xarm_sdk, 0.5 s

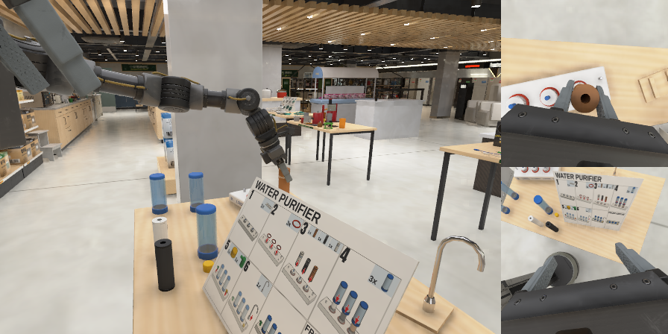R 538 -121 485, 21 46 -86, 91 -42 0, 110. L 668 645 173, 42 18 -89, 39 -92 0, 39. Base. Camera 797 -376 480, -24 94 -26, 97 24 0
right.set_servo_cartesian([538.4, -121.0, 485.4, 179.8, -30.4, 65.2])
right.set_gripper_position(850)
left.set_servo_cartesian([667.9, 645.4, 173.5, 180.0, -27.0, 22.9])
left.set_gripper_position(298)
base.move(0.0, 0.0, 0.0)

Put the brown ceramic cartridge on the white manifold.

right.set_servo_cartesian([538.3, -121.1, 485.4, 179.9, -30.4, 65.2])
left.set_servo_cartesian([667.9, 646.4, 169.2, 179.5, -27.2, 23.1])
left.set_gripper_position(171)
